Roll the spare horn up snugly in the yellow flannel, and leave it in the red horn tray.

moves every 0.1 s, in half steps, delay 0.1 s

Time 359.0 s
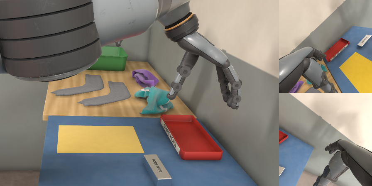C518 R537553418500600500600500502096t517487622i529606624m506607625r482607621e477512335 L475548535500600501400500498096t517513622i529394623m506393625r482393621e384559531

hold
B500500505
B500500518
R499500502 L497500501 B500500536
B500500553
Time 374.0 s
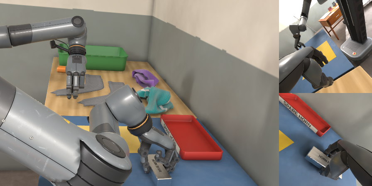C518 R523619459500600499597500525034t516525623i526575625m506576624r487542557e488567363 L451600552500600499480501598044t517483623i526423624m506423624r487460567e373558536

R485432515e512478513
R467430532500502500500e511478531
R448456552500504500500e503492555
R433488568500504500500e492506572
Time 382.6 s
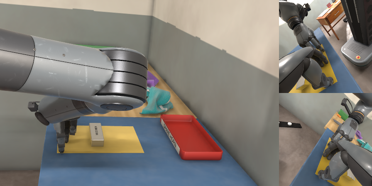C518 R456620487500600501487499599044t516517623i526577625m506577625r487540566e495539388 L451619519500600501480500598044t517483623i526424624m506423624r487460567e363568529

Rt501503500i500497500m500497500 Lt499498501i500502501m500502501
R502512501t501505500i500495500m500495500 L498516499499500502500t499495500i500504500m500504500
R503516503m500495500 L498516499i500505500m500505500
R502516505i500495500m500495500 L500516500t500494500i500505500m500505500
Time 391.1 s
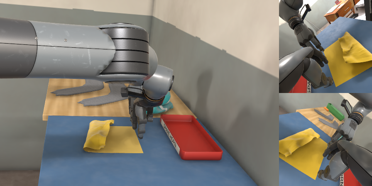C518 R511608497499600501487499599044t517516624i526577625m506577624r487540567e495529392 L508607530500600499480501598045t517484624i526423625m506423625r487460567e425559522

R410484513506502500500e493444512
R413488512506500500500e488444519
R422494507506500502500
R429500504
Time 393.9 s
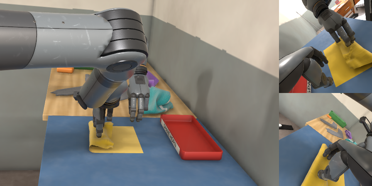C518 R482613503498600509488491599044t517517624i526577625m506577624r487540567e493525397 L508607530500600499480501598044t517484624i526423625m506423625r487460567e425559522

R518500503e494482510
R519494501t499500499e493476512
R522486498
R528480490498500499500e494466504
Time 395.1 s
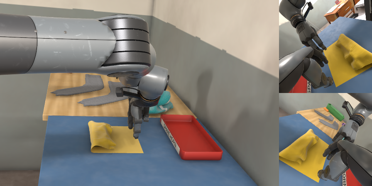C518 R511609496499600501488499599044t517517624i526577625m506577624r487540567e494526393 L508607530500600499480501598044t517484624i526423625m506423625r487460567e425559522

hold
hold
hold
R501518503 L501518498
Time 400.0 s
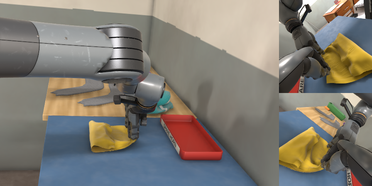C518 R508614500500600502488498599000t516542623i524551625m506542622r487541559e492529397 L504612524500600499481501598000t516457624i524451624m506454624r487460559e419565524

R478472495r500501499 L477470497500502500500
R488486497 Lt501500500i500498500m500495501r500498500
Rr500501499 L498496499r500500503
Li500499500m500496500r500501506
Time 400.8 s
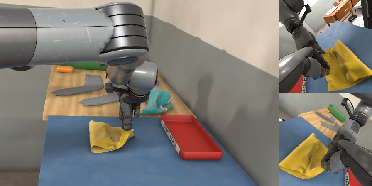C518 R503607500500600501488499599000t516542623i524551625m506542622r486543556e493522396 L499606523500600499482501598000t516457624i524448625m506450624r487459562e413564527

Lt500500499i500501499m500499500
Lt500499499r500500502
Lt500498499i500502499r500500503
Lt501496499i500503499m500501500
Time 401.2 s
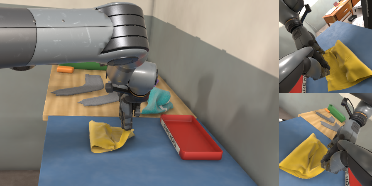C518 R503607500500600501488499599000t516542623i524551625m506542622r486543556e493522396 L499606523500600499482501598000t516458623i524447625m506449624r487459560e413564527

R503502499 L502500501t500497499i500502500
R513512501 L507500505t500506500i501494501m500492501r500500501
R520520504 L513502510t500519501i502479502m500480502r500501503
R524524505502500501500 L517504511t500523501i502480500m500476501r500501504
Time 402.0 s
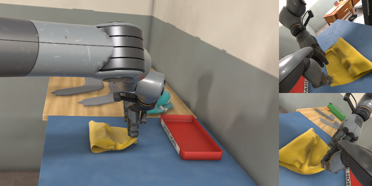C518 R509614500499600502488498599000t516542623i524551625m506542622r486543556e493530397 L504606526500600499482501598042t516483624i526425625m506424625r487460567e419562525

R510522497 L516502513
R510520497 L517502511
R508518497 L513502510
R503510497 L507502505
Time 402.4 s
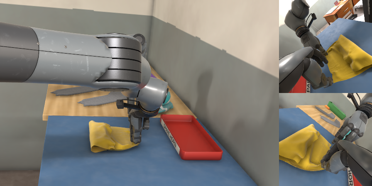C518 R511619500500600502488498599000t516542623i524551625m506542622r486543556e492535398 L507607529500600499482502598044t516483623i526423624m506423625r487460567e424560523

L502500501
hold
hold
L500500500
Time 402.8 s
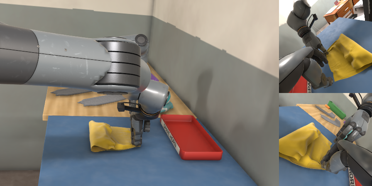C518 R511620499500600502488498599000t516542623i524548624m506542622r486543556e492536398 L508607530500600499482501598044t516483623i526423624m506423625r487460567e426559522

hold
hold
L496514488490498498500
L494530478482498497500
L494536478482500497500
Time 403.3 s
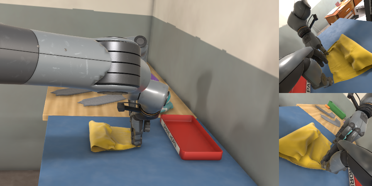C518 R511620499500600502488498599000t516542623i524548624m506542622r486543556e492536398 L508609528501600494481506598044t516483623i526423624m506423625r487460567e425560522

L497530486486502497500
L497528492492500499500
L500524496
L498518504
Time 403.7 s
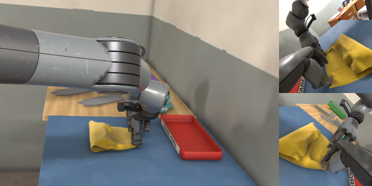C518 R511620499500600502488498599000t516542623i524548624m506542622r486543556e492536398 L507616525503599485481515597044t516483623i526423624m506423625r487460567e426563520

L498512510
R500500506 L498506514502500501500
R498500510 L498506516504500502500t500502501
R499500508 L501508509512500503500
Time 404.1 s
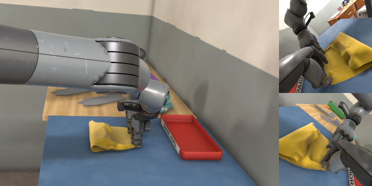C518 R511620500500600502488498599000t516542623i524548624m506542622r486543556e492536398 L507618527502599486481514597042t517481623i526423624m506423625r487460567e427562519

R500500504 L499510502522500505500t500504501
L499514497520500504500t500506501
L496518498512500503500
Lt499507501
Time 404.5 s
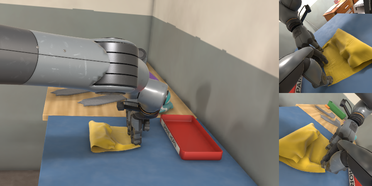C518 R511620501500600502488498599000t516542623i524548624m506542622r486543556e491537399 L507619527500600499481501598041t517481624i526423624m506423625r487460567e425563520

L497516503
Lt500507500
hold
Lt500508500
hold
R503502503
R504504506 Lt499507501
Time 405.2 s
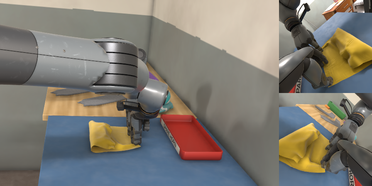C518 R511620500500600502488498599000t516542623i524548624m506542622r486543556e491537399 L507619527500600500481500598043t517483623i526423624m506423624r487460567e425564520

Lm500499500
Lt499508501
hold
hold
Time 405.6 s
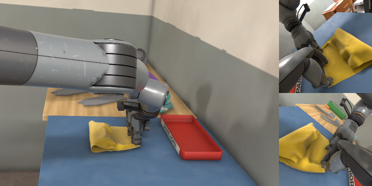C518 R511620501500600502488498599000t516542623i524548624m506542622r486543556e491537399 L507619527500600500481500598044t517483624i526423624m506423624r487460567e425564520

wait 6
Lt499508500
hold
Lt499509500
Lm500500501
Lt500508501
hold
hold
Lt500506500
Lm500499500
hold
Lt500505500
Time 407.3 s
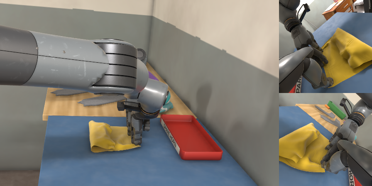C518 R511620501500600502488498599000t516542623i524548624m506542622r486543556e491537399 L507619527501600500481500598045t517485623i526423624m506423624r487460567e425564520

hold
Lm500499500
Lt500505501
Lt500501500m500501500
Lt500495500i500503500m500503500r500500499
Lt501490499i500505500m500505499r500500497
Lt501489499i500506500m500505499
Lt501493500i500504500r500500497
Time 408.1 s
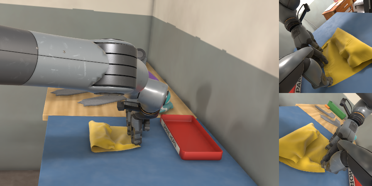C518 R511620501500600502488498599000t516542623i524549624m506542622r486543556e491537399 L507619528500600500481500598039t516481623i526425624m506427624r487460565e425564520

R503502499 Lr500500497
L501516498t500499500m500501501r500500497
Li500502500r500499498
hold
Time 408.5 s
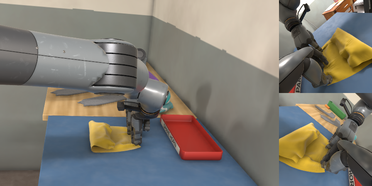C518 R511620501500600502488498599000t516542623i524549624m506542622r486543556e491537399 L507619527500600500481500598034t517478623i526427624m506429624r487460561e425563520

L500516500500502500500t501489498i500506499m500505499r500499501
L499514497502502501500t502477494i499512497m500510496r500499500
L499514497t503467489i499517496m500515494r500499498
L498512499500498500500i499515496m500513495
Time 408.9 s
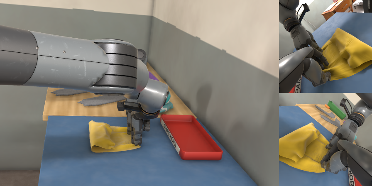C518 R511620501500600502488498599000t516542623i524549624m506542622r486543556e491537399 L507619526500600500482500598010t518463620i525435622m506437622r487458561e425564520

R500500504e497490503 L497508501498498499500t502486495i499511498m500509498r500499497
Re498496506 L498506499t502488496i499510498m500506499
L497506497497500501500t502487495i499512497m500506499
L498504495t502485493i499514496m500508498r500500499
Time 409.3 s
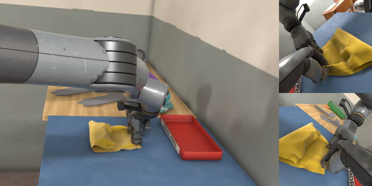C518 R511620501500600502488498599000t516542623i524549624m506542622r486543556e491537400 L507619526501600499481501598000t519453618i525440623m506446620r486457557e424564520

L498504495t502484492i499515495m500508497
L498502495t502483492i499516495m500508497
L498502495t502482491m500508496
L499502493t502481491i499517494m500509496
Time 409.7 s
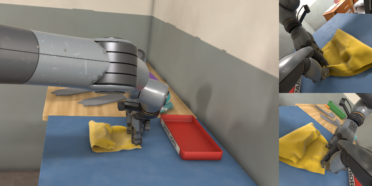C518 R512620501500600502488498599000t516542623i524549624m506542622r486543556e491537400 L507619525500600498481502598000t519454619i525441624m506448621r486457557e424565520

Lm500509496
L500502496t502480490
L499502493i499518493m500509495
L499500493t503479489
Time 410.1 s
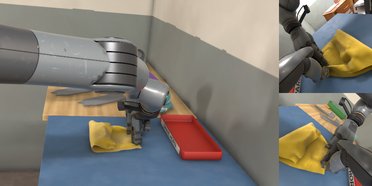C518 R512620501500600502488498599000t516542623i524549624m506542622r486543556e491537400 L506619524500600498481502598000t518454619i525441624m506449621r486457557e423565520

L498500495m500509495
Lm500510495
hold
Li498519492
Lt503478489
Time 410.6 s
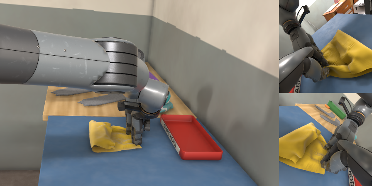C518 R512620501500600502488498599000t516542623i524549624m506542622r486543556e491537400 L506619523500600498481502598000t519454620i525441625m506450621r486457557e422566521

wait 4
Li498520492
Lm500509495
hold
Lt503478488
Lm500509495
hold
R496494498 L497494501
R486480497 L490478498
R476466495 L480464496
R468458493 L474454496e462496523
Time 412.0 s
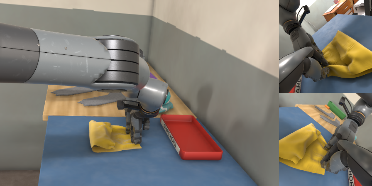C518 R510618501500600502488498599000t516542623i524549624m506542622r486543556e491535399 L505617523500600498481502598000t519454620i525441625m506451622r486457557e421566521

R466458495498500499500 L472454495e464494524
R473466493e502452496 L474462496500500500500
R482476497t501501500i500501500m500508503r500500501 L480476496
R492488499t500499500i500503500m500509503r500499504 L492488499
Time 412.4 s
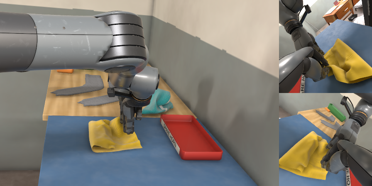C518 R504610500500600501488499599000t516542623i524549624m506542622r486543556e493524397 L499608522500600499481501598000t519454620i525441625m506451622r486457557e413565526

Rt501503498i500500499m500507502r500499504
Rt500505498i500497499m500503501r500500499
Rt500500499i500499500m500504502r500501498
Rr500500499
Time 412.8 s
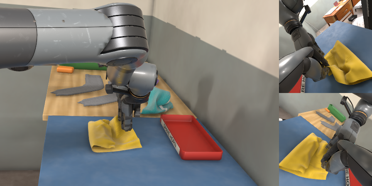C518 R503608500500600501488499599000t517542622i524553625m506547622r487542559e493522397 L498606522500600499481501598000t519454620i525441625m506451622r486457557e412565527

Rr500499502
R499498497m500504502r500499503
R497498497
hold
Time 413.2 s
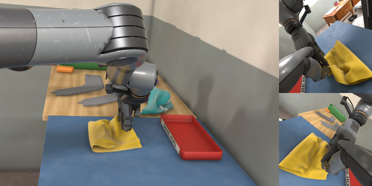C518 R503608500500600501488499599000t517541622i524553625m506550624r487541559e493522396 L498606522500600499481501598000t519454620i525441625m506451622r486457557e412565527

hold
R510500497 L511510500494500500500
R518500492t501497500i500502500m500504500r500500501 L522520500488500497500
R523502490t501486501i501513501m500514501r500499504 L526524500484500498500m500509495
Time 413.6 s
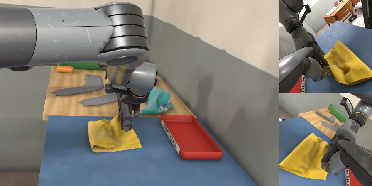C518 R503608499500600501488499599000t517541622i524553625m506551624r487541560e493522396 L499607522500600497481503598000t519454620i525441625m506451622r486457557e413565526

R523502492t501477501i502521501m500521501r500499505 L526524500484500498500
R520502493t500479501i502521500m500518500r500499505 L521524502486500497500
R521502491i501514499m500514500 L514522502491500496500i498521492
R521500491 L511520500490500498500t502477488
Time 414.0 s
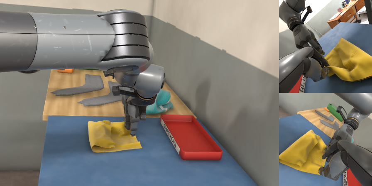C518 R508609497500600501488499599034t518521623i526572626m506570625r487540566e494525394 L505612522502599485481515597000t519454620i525441625m506452621r486457557e421565522

R518502492i500502499 L506522500490500498500t502477488m500508495
R512502496m500501500 L504512500i498521491m500509495
Rt499501500m500500499 L502504501498500499500t502476488i498522491
R498498499
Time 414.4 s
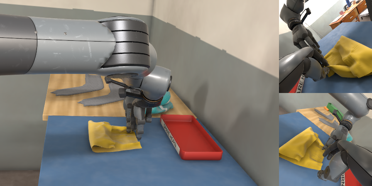C518 R512609496500600501488499599046t517516623i526577625m506578625r487540567e494527393 L506616522503598479482521596000t519453620i525441626m506452621r486457557e425564520

Lt502476487
Ri500499500 Lm500509495
hold
hold
R500510506508500501500t500505500i500495500m500495500 L498500499498500499500i498524490
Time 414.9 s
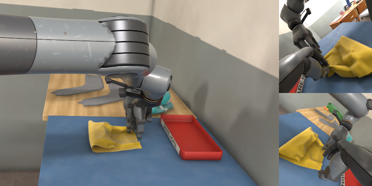C518 R512609496500600501488499599044t516517623i526577625m506577624r487540567e494527393 L507616522504598478482522596000t519453621i525440626m506453621r486457557e426564519

R499520513516500502500m500490500 L498500499494500500500
R498524514518500503500i500495500m500494500 L500500500494500500500
R499524513516500504500t500504500i500495500m500496500 L502500501494500500500
R497520512510500502500i500495500m500497500 L500500500494500500500
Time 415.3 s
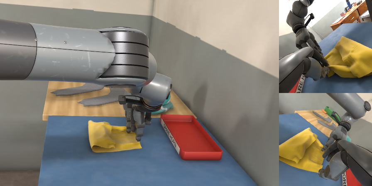C518 R512612498499599510488490599034t517521623i526572625m506570624r487540567e495532391 L506616522504597475482525595000t519453621i525440626m506453621r486457557e426563519

R497518512t500504500
R496518509t501500500i500499500m500500501 L499500502498500499500
R498520506t501508499i500496499m500497499r500500499e494508510 L499500502
R498522504t500501500i500499500m500499500r500501500 Lt502478488i498522491m500508495
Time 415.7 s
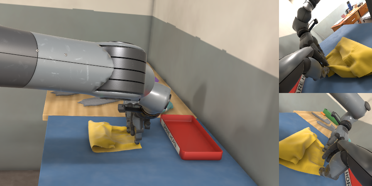C518 R511616501498599514488485598027t517524623i525567625m506567625r487540567e494537392 L506616522504596472482528594000t519453621i525440626m506453621r486457557e428562518

R499520502t500505499i500497499m500498499r500500499 Lt501483492i498520493m500505497r500500499
Rt500499501i500502501m500502501r500500501 Lt501490496i499516494m500496502
Rt500498501 Lt501493497i499515495m500495503
R500504500 Lt501492497
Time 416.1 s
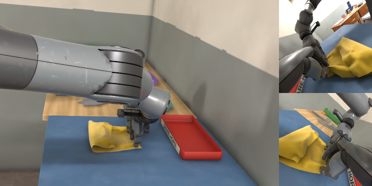C518 R511620501498599515488485598020t517529623i525565624m506566624r487540566e493539394 L506616522504596472482528594000t518452620i525440626m506459618r486457556e428562518

Rm500501500 Lt501493497m500496503
Rt499494501i500502500m500503500
R501504498t499487501i501507500m500509500
R500504494t499482500i501509499m500513499
R501504492t499481500i501507500m500514500 Lt501491497i499515495
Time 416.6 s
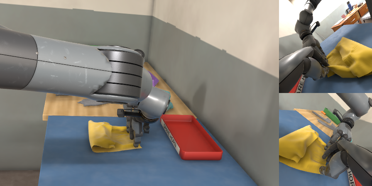C518 R511620501498599514488485598025t517528623i526570625m506569625r487540567e493539394 L506616522504596472482528594000t518452621i525440626m506459618r486457556e428562518

R501506492t500483500m500511500 L502502496500500500500t502488495i499517494m500498502r500500501
R502506490t500486500m500508500 Lt502484493i498519493m500499501
R500506489 L503502497t503481491i498521492m500501500
R500506489m500502500 Lt503478488i498523490m500502498
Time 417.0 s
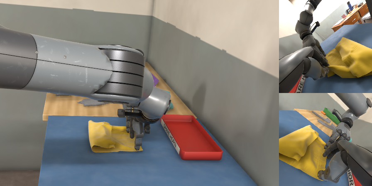C518 R512619500498599515488485598049t517514623i526577625m506581624r487540567e494538392 L506616522505596472482529594000t518452621i525440626m506459619r486457556e427563518

R499506491t500495500m500499500 Lt502484492i498520492m500500501r500500499
R501508492498500499500t500497500m500497500 Lt501491496i499517494m500496502r500499499
R500508494494500500500t500498500m500495500 Lt501492497i499516495
R501510498487500499500t500499501 Lt501491496
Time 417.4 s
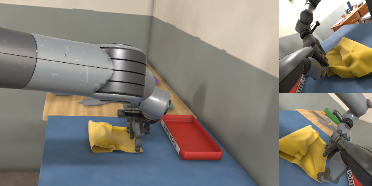C518 R511619498498599514488486598052t517511623i526577625m506582624r487540567e494537391 L506616522505596472482528594000t518452621i525440626m506459619r486457556e428562518

R499512502482500497500t500500501m500497500 L499500502i499517494m500497502
R497516501482500497500t500501501 Lt501490495m500498502r500501501
R498518499490500498500t500501501 Lt501489495i499518494
R499516497496500500500t500502500 Lt501488495
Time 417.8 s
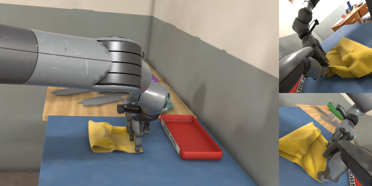C518 R511620498500600503488497599049t516512624i526577625m506578624r487540567e492536397 L506616522505596472482528594000t518452621i525440627m506459619r486457556e428562518

Rt501503500 Lm500498501
R501516498t501502500i500498499r500500499 Lt502486494i498518493m500499501
Rt501510499i500494499m500496499r500500498 Li498519493
Rt502518497i499490498m500492498r500500497 Lt502485493m500500501
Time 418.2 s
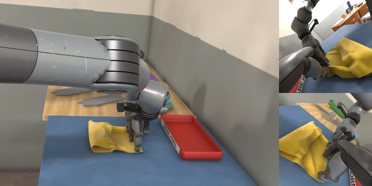C518 R511620498500600500488500599048t516513624i526577625m506577624r487540567e492536398 L506616522505596472482528594000t518452621i525440627m506459619r486457557e428562518

R498516499500500500500t503530494i499486498m500487497r500500497 Lt502484492i498520492
R499514502t504535490i499484496m500485496r500500497 Lt502483492
R498512504t503527491i499486496m500487496r500500497 Li498521492m500501500
R499510502502500501500t501515494i499488497m500489497r500500497 Lt502482491
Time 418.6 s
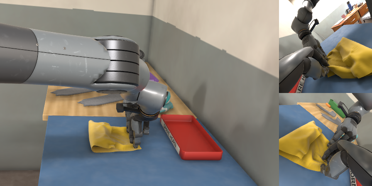C518 R511621499500600500488500599007t519540618i525562622m506564621r487540563e491536398 L506616522504596472482528594000t518452621i525440627m506459619r486457557e428563518

R500506500t501509497i499490498m500492499r500500497 L501500498m500501499
R499504502502500501500t501510497i499489498m500494500r500500497 Lt502481490i498522491
R498504504t502513495i499487497m500494499 Lt503480490m500501499
R498504504t502515494i499486496m500493498r500501498 L502504501i498523491
